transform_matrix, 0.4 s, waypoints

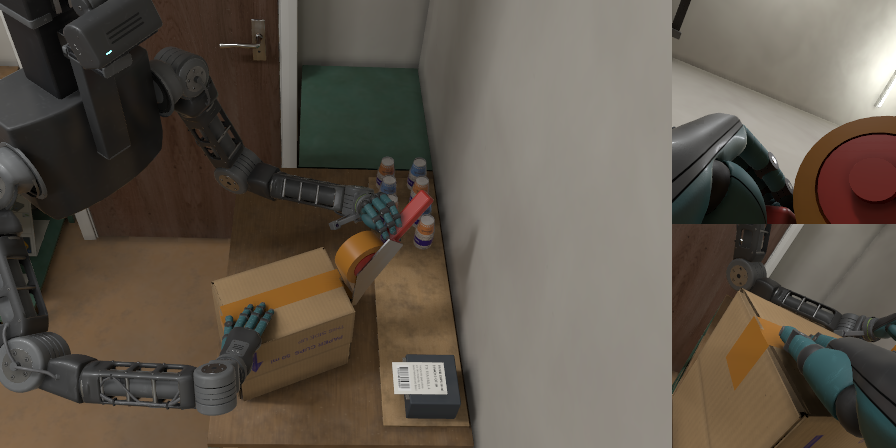R 526 -87 172, -10 26 -96, -39 88 28, 30, tips 55 104 75, 26 143 97, 4 154 101, -18 144 98. L 625 264 314, 89 -45 2, 10 15 -98, 12, tips -3 -26 122, 20 -48 121, 5 -58 123, -12 -69 121. Base. Camera 1057 -552 1398, -37 54 -76, 79 61 5
right matrix: -0.916 -0.388 -0.104 0.526 -0.402 0.879 0.258 -0.087 -0.008 0.278 -0.961 0.172; gripper: 0.030; thumb: 0.055 0.104 0.075; index: 0.026 0.143 0.097; middle: 0.004 0.154 0.101; ring: -0.018 0.144 0.098
left matrix: -0.437 0.100 0.894 0.625 -0.881 0.154 -0.447 0.264 -0.182 -0.983 0.021 0.314; gripper: 0.012; thumb: -0.003 -0.026 0.122; index: 0.020 -0.048 0.121; middle: 0.005 -0.058 0.123; ring: -0.012 -0.069 0.121
base: 0.000 0.000 0.000

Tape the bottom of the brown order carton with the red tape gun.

right matrix: -0.918 -0.385 -0.097 0.525 -0.397 0.895 0.204 -0.088 0.008 0.226 -0.974 0.162; gripper: 0.015; thumb: 0.055 0.104 0.074; index: 0.026 0.140 0.101; middle: 0.004 0.143 0.112; ring: -0.019 0.141 0.101
left matrix: -0.332 0.357 0.873 0.641 -0.549 0.679 -0.487 0.295 -0.767 -0.641 -0.029 0.339; gripper: 0.001; thumb: 0.030 -0.066 0.107; index: 0.020 -0.038 0.117; middle: 0.005 -0.050 0.119; ring: -0.013 -0.060 0.119
